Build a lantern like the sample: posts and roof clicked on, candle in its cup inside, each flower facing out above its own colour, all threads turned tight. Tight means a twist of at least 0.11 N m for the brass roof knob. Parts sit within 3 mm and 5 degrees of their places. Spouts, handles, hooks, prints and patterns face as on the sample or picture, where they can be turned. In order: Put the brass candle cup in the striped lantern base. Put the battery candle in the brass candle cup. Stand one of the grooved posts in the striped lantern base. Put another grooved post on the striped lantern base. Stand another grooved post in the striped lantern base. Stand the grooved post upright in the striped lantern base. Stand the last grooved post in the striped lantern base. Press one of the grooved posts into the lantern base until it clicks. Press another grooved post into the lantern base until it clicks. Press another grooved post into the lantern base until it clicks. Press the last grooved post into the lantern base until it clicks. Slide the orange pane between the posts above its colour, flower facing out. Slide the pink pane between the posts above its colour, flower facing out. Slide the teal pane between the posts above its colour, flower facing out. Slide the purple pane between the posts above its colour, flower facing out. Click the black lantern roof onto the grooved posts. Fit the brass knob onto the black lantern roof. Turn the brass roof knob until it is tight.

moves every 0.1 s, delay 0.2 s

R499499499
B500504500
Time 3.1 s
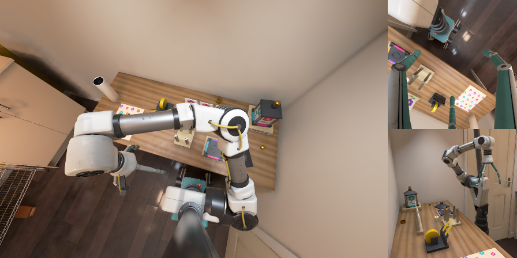C569 R445643261500600499402500520175t500404700i583548700m417548700e527590289

B501514500
R498500499 B501528500
B502542499
B503553499
B503560500
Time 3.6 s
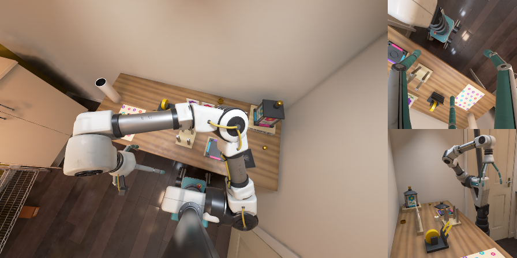C568 R442643262499600499402499520175t500404700i583548700m417548700e521590290

B503563500
B503561499
B503556499
B502548500
B502538500
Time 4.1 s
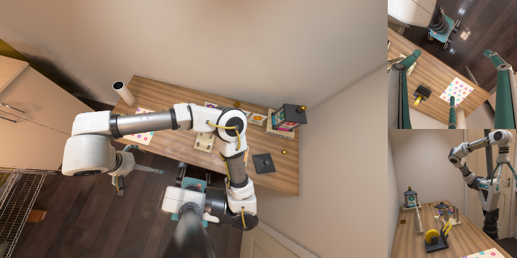C569 R445643261500600499402501520175t500404700i583548700m417548700e527590289

B501526500
B501513500
hold
hold
hold
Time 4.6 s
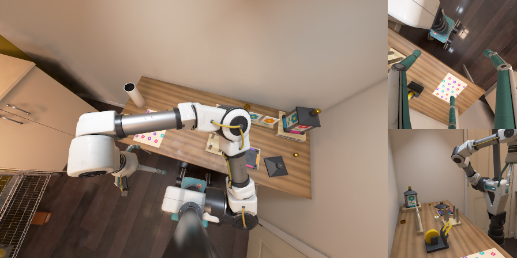C569 R448643261500600499402500520175t500404700i583548700m417548700e532590289

hold
hold
hold
hold
hold
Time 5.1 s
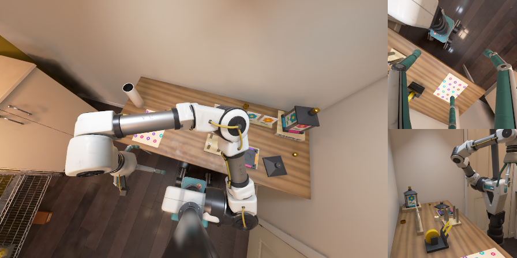C569 R445643261500600499402500520175t500404700i583548700m417548700e527590289

hold
R511497507500502500500t500502500i499499500m501499500
R523495517500504500500t500507500i494497500m506497500
R538498529500507500500t500512500i490494500m510494500
R549502537501510500500t500511500i490495500m510495500
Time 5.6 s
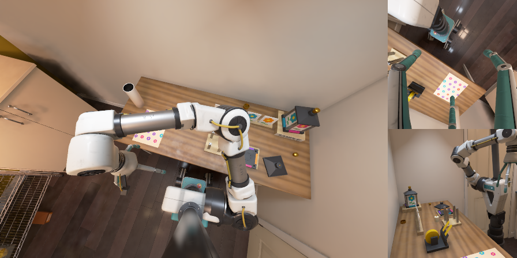C569 R448642264500600499402500522174t500407700i581547700m419547700e531591291

R555507541501511499500t500511500i491495500m509495500e560511515
R557509542501512499500t500511500i490495500m509495500
R557511542501513499500t500511500i491494500m509494500
R556512542501514500500t500511500i491494500m509494500
R556513542501515499500t500511500i491494500m509494500e561519504
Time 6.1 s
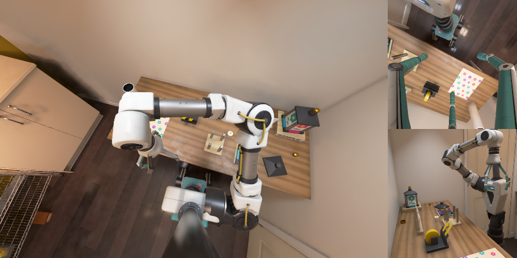C569 R469645280500600500407500536136t500426700i565538700m435538700e554595296

R555514542501515499500t500511500i490495500m510495500e559519500
R555514542501516499500t500511500i490495500m510495500e557520497
R554514542501516499500t500511500i490495500m510495500e556519493
R555514542501517499500t500511500i490494500m510494500
R555514542501517499500t500511500i490494500m510494500
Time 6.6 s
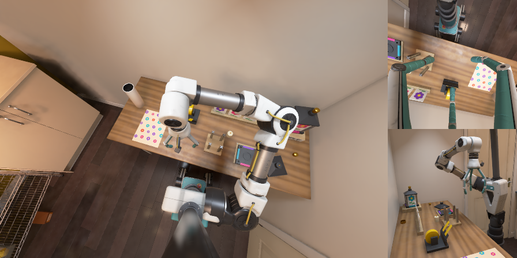C569 R492651297500600501417499556102t500444700i550529700m450529700e577603296

R555514542501518500500t500512500i490494500m510494500
R555515543502518500500t500512500i490494500m510494500
R555515543502518500500t500505499i494496499m506497499e543520484
R555514542502518499500t500521496i474485494m526485494e538517483
R555514542502518499500t500502500i497498500m503498500e535515482
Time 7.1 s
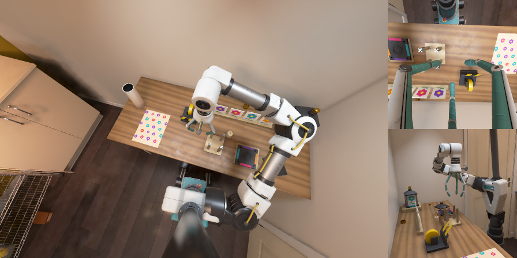C569 R516657315500600502434498575067t500461700i535520700m465521700e597612290

R554514542502519499500t500512498i486492497m514492497
R555514542502519500500t500491502i511506503m489506503
R555514542502518500500
R555515542501518500500
R555514543501518500500
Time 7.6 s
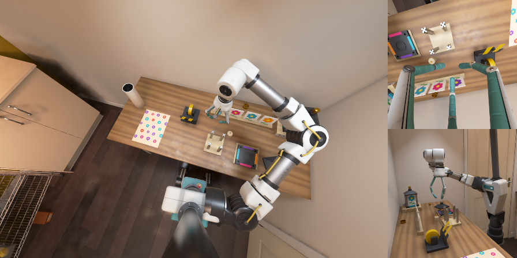C569 R539664333501600504456497590054t500466699i529516699m471517699e609618284

R555514542502518500500t500499500
R554516542502518500500
R554517541502518500500e511510494
R554519541502517500500
R554521541502517500500
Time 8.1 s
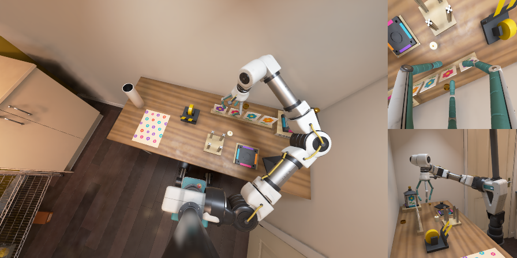C569 R562670350501600505480496598061t500463699i532518700m468518700e614624281

R553524541502516500500
R551527540502516500500
R549531539502515500500
R547536536502515500500
R545541534502514499500
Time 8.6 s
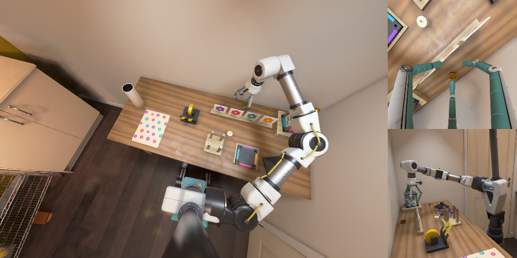C569 R584681367501600506503494600061t500463699i532518700m468518700e615629282

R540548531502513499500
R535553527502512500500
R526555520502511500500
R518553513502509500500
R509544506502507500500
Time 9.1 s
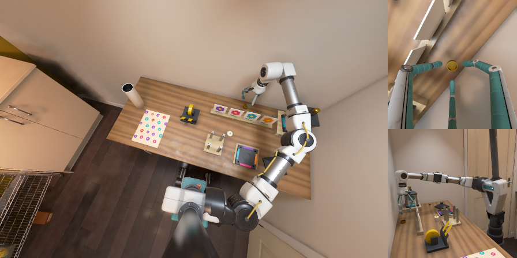C569 R601701379502600507522493597061t500463699i532518700m468518700e613638286

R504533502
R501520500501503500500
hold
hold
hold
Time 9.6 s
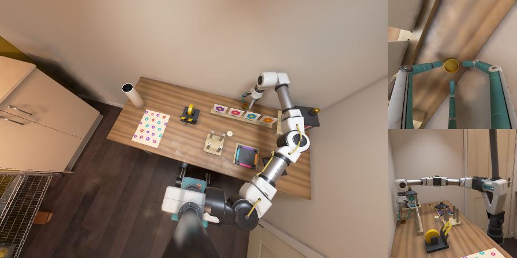C569 R604715381502600508528491595061t500463699i532518700m468518700e613645286

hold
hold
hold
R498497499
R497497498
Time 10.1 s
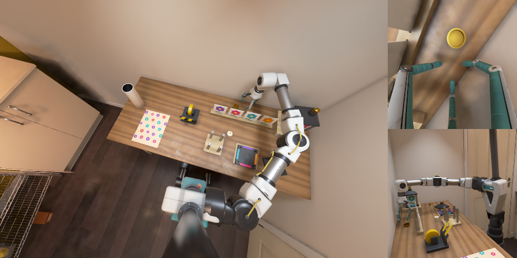C569 R604715381502600508529491595061t500463699i532518700m468518700e613645286

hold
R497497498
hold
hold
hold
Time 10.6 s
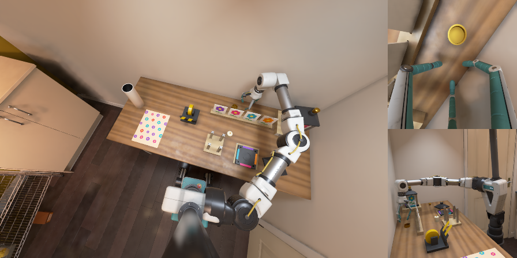C569 R603714381502600508529491595061t500463699i532518700m468518700e613645286

R491490498499507500500
R481483498499515501500
R465481497498527502500
R453487496498535503500
R449497496497537503500e482496515
R453506496497534503500
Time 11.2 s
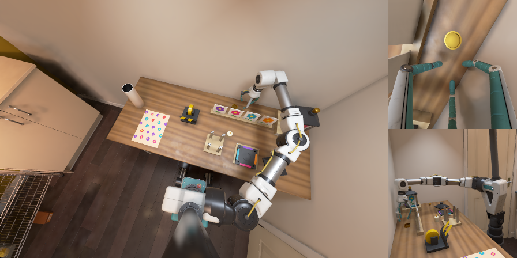C569 R596710381502600506546493588061t500463699i532518700m468518700e611642289

R466513497497526502500
R480516497498517501500
R491513498499509501500
hold
hold
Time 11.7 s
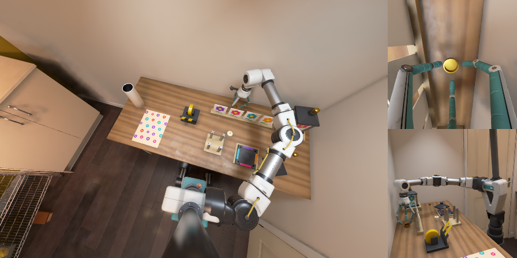C569 R582714380501600502577498564061t500463699i532518700m468518700e606644292

hold
hold
R498501499
R498504498
R498506498
R499507498
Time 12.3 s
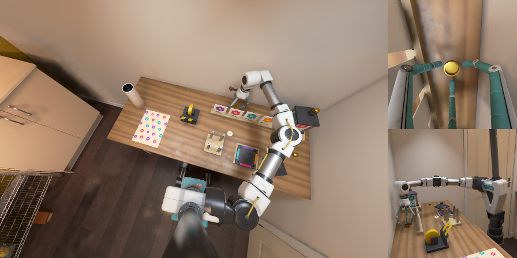C569 R581716380501600502578498562061t500463699i532518700m468518700e607644292

R499506499
R499505499
hold
hold
hold
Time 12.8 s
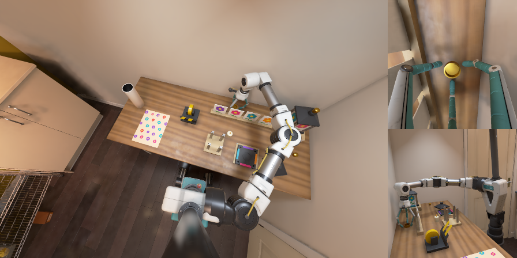C569 R581719379501600502578498562061t500463699i532518700m468518700e607646292

hold
Rt500505500i495498500m505497500
hold
Rt500505500i495498500
Rt500505500i496497500m505497500
Rt500505500i496497500m505497500
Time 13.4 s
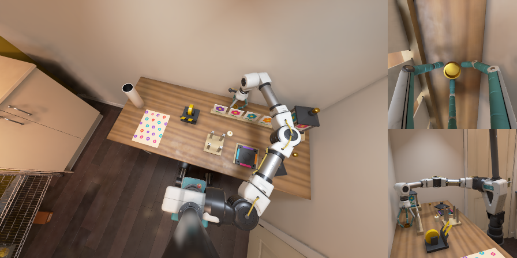C569 R581719380501600502578498562051t500468699i527516700m472516700e607646292

Rt500505500i496497500
Rt500505500i495497500m505497500
Rt500501500i498499500m502499500
Rt500506498i492495497m509495497
Rt500511497i486492495m515491495
Rt500515496i482490494m519489494
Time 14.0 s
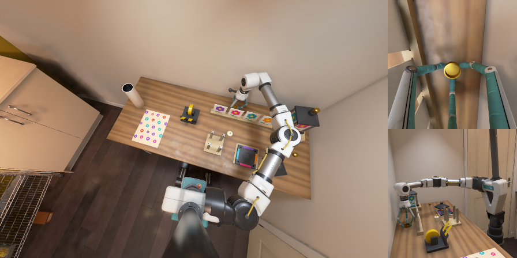C569 R581719380501600502578498562042t500472700i524514700m476514700e607646292

Rm518489494
R498491499
R499477499
R499459497
R499444494
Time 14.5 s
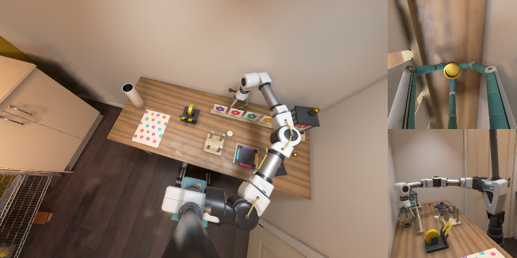C569 R581717379501600502578498562040t500474699i523513699m477514699e607645292

R500435488
R500432481
R501434471
R502440461
R504452450
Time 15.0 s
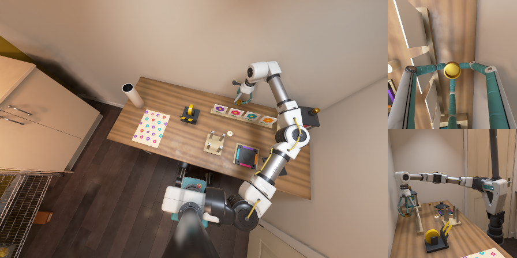C569 R582692374501600502578498562040t500474699i523513699m477514699e609634289

R505466440
R506480433
R506493429e539503452
R506503429m517488494e537506450
R505511429
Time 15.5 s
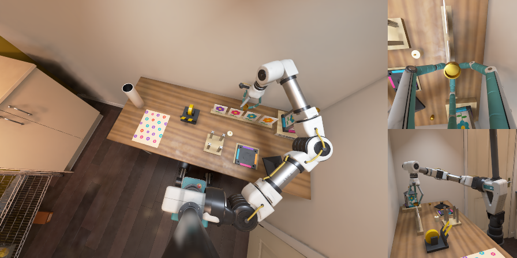C569 R584679351501600503578498562040t500474699i523513699m477514699e623630272

R505517430
R505520431
R505522432
R504523432
R504523432
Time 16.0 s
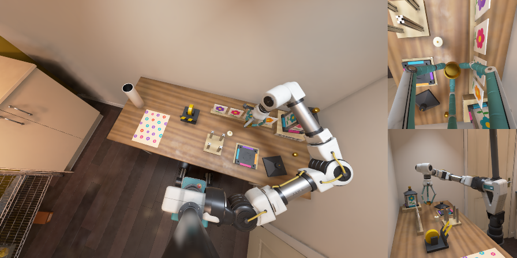C569 R586686323501600503578497562040t500474699i522513699m477513699e635635251

R505523432
R505524432
R505524432
R504528441
R502533456
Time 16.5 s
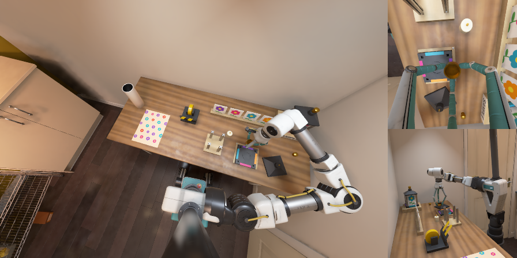C569 R588697295501600503578498562040t500474699i522513699m477513699e642644227

R501535474
R500532488
R499524496
hold
hold
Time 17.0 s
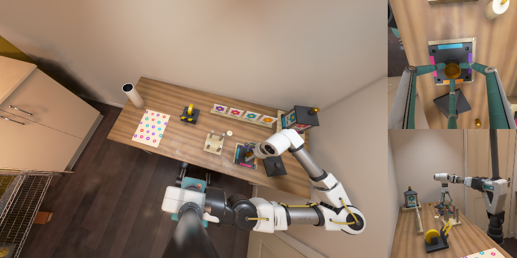C569 R589710284501600502578498562040t500474699i522513699m477513699e642649214

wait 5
R499499500
hold
hold
hold
hold
R498501499
R498503499
R498505499
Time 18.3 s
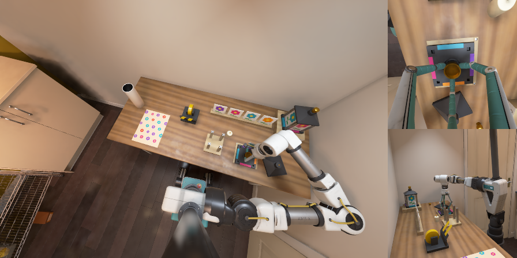C569 R589712284501600502578498562040t500474699i522513699m477513699e642649214

R498505500
R498506500
R499506500
R499504499
hold
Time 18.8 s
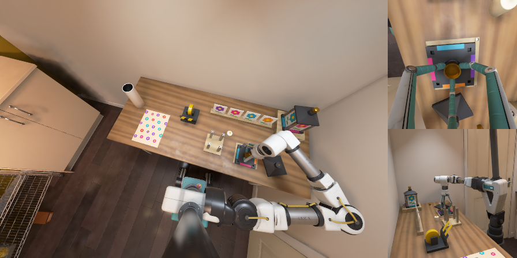C569 R589714284501600502578498562040t500474699i522513699m477513699e642650214

R498498499
hold
hold
hold
Rm517487494
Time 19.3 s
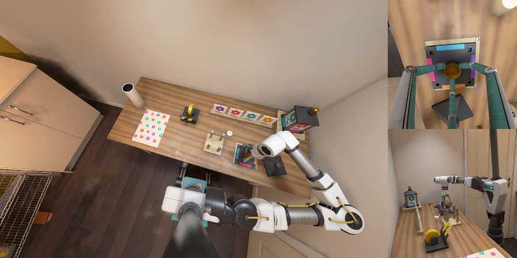C569 R589715284501600502578498562040t500473699i522513699m477513699e642650214

hold
Rt500507499i491495498m508494498
Rt500501500i500499500m500501500
Rt500499500i501500500m500501500
Rt500498500i502501500m499501500
Rt500498500i502501500m499501500
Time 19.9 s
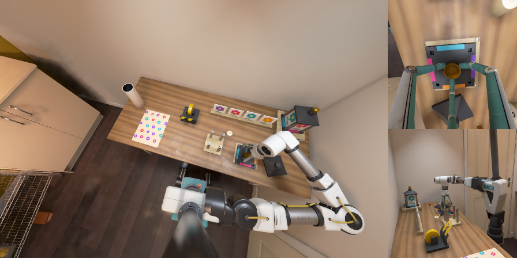C569 R589714284501600502578498562042t500473700i523514700m476514700e642650214

Rt500497500i502501500m498501500
Rt500495500i505503500m495503500
hold
hold
Rm499500500
R498491500
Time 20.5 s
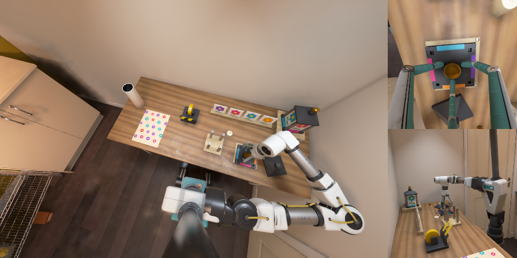C569 R589714284501600502578498562055t500466700i529517700m471517700e642650214

R498478501
R492468511500497500500
R481467528500492500500
R469473545499486500500
R462479556499482500500
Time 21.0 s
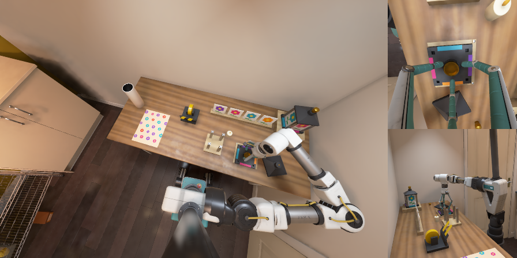C568 R587707288500600502576498565055t500466700i530517700m470517700e642648220

R460483559499480500500e483484578
R459486559500479500500
R460489557500480500500
R463494554500482500500
R471501543500486500500
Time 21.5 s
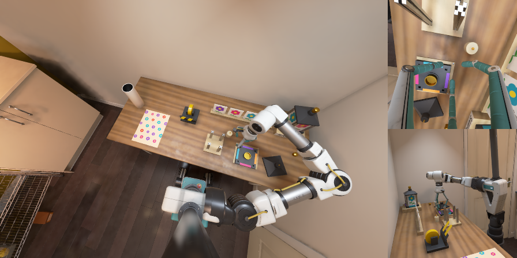C569 R572700311500600500556500583056t500466700i530517700m470517700e636641252

R480510528
R489513514501496500500
hold
R498504501501499500500
hold
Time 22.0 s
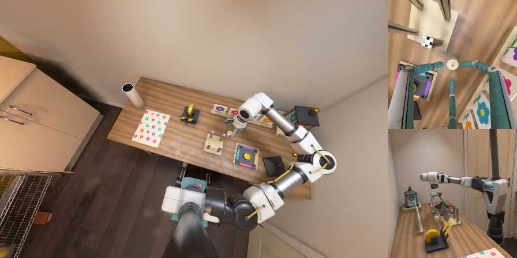C569 R564703323500600500545500589056t500466700i530517700m470517700e630642265

hold
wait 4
R499499498
hold
hold
R499498499
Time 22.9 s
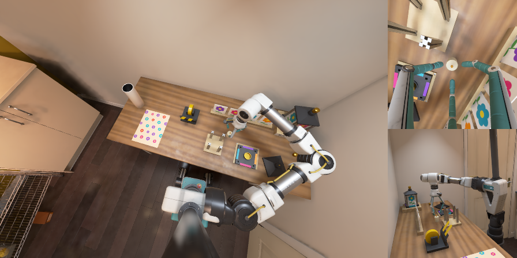C569 R564703323500600500545500589056t500466700i530517700m470517700e630642264

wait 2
R498507499t500503499i497498499m504498499
R497515499t500507499i491495498m510495498
R497523499t500502499i497498499m503498499
R497523500t500499501i502501501m498501501
R498520500
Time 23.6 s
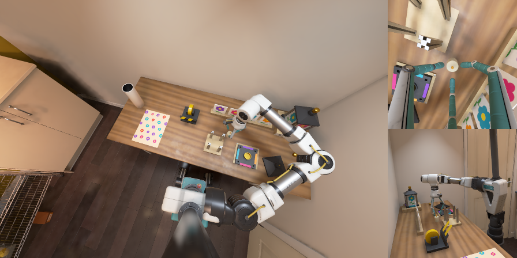C569 R564707323500600500545500589042t500471699i524514698m477513698e630644265

R498515499t500498501
R499509499
hold
R499501499
hold
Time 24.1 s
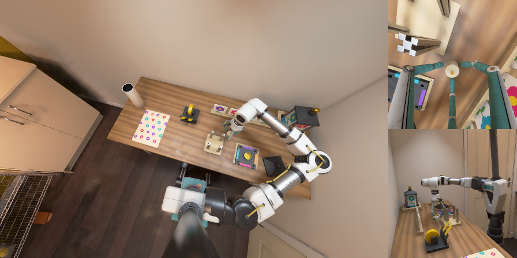C569 R564713323500600500545500589052t500467700i528516700m473516700e630646265

hold
hold
Rt500505500i495497500m505497500
hold
Rt500505500m505497500
Rt500505500i495497500m505497500
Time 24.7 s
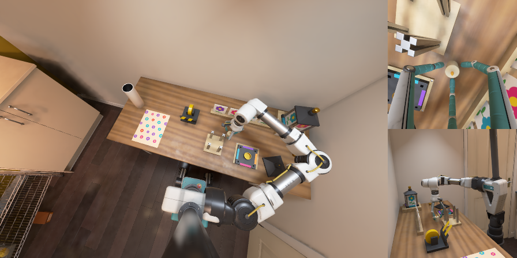C569 R564714323500600500545500589044t500471700i525514700m476514700e630647265

Rt500505500m505497500
Rt500505500i496497500m505497500
Rt500501499i499499499m502499499
Rt500506498i492495497m508495497
Rt500511497i485492495m514492495
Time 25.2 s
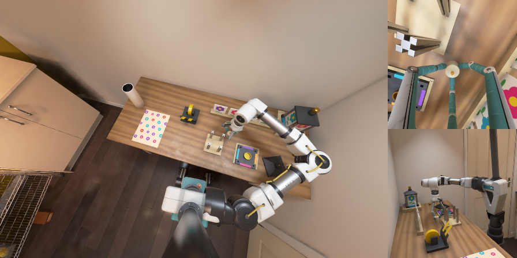C569 R564714323500600500545500589035t500476700i521512700m480511700e630647265

Rt500515496i481490494m518490494
R499492498t500514496i482490494
R500479497e501489496
R507469487e506486486
R517466472
